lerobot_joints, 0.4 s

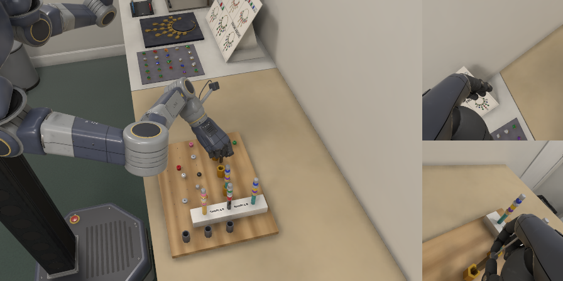R joints 18 85 -107 80 51 -90 133, 572 -137 136, 15 5 -99, 49 -87 3, 2, tips 18 34 106, 18 57 108, 7 45 63, -10 42 56, -22 41 51. L joints 47 76 -28 93 52 -115 13, 505 339 416, 0 0 -100, -100 0 0, 96, tips 15 12 123, 21 -106 124, 4 -106 125, -13 -107 122, -28 -104 102. Torso joints 627. Base. Camera 390 -814 974, 14 65 -74, 97 -23 -1
{"right_j1.pos": 18.1, "right_j2.pos": 84.8, "right_j3.pos": -107.0, "right_j4.pos": 80.5, "right_j5.pos": 51.2, "right_j6.pos": -90.1, "right_j7.pos": 132.5, "right_grip.pos": 2, "right_thumb_x.pos": 17.6, "right_thumb_y.pos": 34.1, "right_thumb_z.pos": 106.1, "right_index_x.pos": 18.4, "right_index_y.pos": 56.9, "right_index_z.pos": 108.2, "right_middle_x.pos": 6.7, "right_middle_y.pos": 44.8, "right_middle_z.pos": 63.0, "right_ring_x.pos": -9.9, "right_ring_y.pos": 42.1, "right_ring_z.pos": 56.4, "right_little_x.pos": -21.6, "right_little_y.pos": 41.4, "right_little_z.pos": 51.4, "left_j1.pos": 47.4, "left_j2.pos": 76.4, "left_j3.pos": -27.8, "left_j4.pos": 93.3, "left_j5.pos": 51.7, "left_j6.pos": -115.4, "left_j7.pos": 13.0, "left_grip.pos": 100, "left_thumb_x.pos": 15.1, "left_thumb_y.pos": 12.0, "left_thumb_z.pos": 123.1, "left_index_x.pos": 21.1, "left_index_y.pos": -105.7, "left_index_z.pos": 124.2, "left_middle_x.pos": 4.0, "left_middle_y.pos": -106.2, "left_middle_z.pos": 125.3, "left_ring_x.pos": -12.5, "left_ring_y.pos": -106.9, "left_ring_z.pos": 121.5, "left_little_x.pos": -28.1, "left_little_y.pos": -104.4, "left_little_z.pos": 102.2, "t1.pos": 627.2, "forward.pos": 0.0, "left.pos": 0.0, "turn_left.pos": 0.0}

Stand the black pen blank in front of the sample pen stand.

{"right_j1.pos": 18.1, "right_j2.pos": 83.6, "right_j3.pos": -107.6, "right_j4.pos": 80.0, "right_j5.pos": 50.1, "right_j6.pos": -89.3, "right_j7.pos": 133.0, "right_grip.pos": 0, "right_thumb_x.pos": 18.2, "right_thumb_y.pos": 38.4, "right_thumb_z.pos": 103.5, "right_index_x.pos": 19.6, "right_index_y.pos": 50.2, "right_index_z.pos": 104.6, "right_middle_x.pos": 6.7, "right_middle_y.pos": 44.8, "right_middle_z.pos": 63.0, "right_ring_x.pos": -10.4, "right_ring_y.pos": 41.7, "right_ring_z.pos": 56.8, "right_little_x.pos": -20.9, "right_little_y.pos": 40.6, "right_little_z.pos": 52.0, "left_j1.pos": 47.4, "left_j2.pos": 76.5, "left_j3.pos": -27.8, "left_j4.pos": 93.2, "left_j5.pos": 51.7, "left_j6.pos": -115.3, "left_j7.pos": 13.0, "left_grip.pos": 100, "left_thumb_x.pos": 15.1, "left_thumb_y.pos": 12.0, "left_thumb_z.pos": 123.1, "left_index_x.pos": 21.1, "left_index_y.pos": -105.7, "left_index_z.pos": 124.2, "left_middle_x.pos": 4.0, "left_middle_y.pos": -106.2, "left_middle_z.pos": 125.3, "left_ring_x.pos": -12.5, "left_ring_y.pos": -106.9, "left_ring_z.pos": 121.5, "left_little_x.pos": -28.1, "left_little_y.pos": -104.4, "left_little_z.pos": 102.2, "t1.pos": 627.1, "forward.pos": 0.1, "left.pos": 0.1, "turn_left.pos": 0.0}
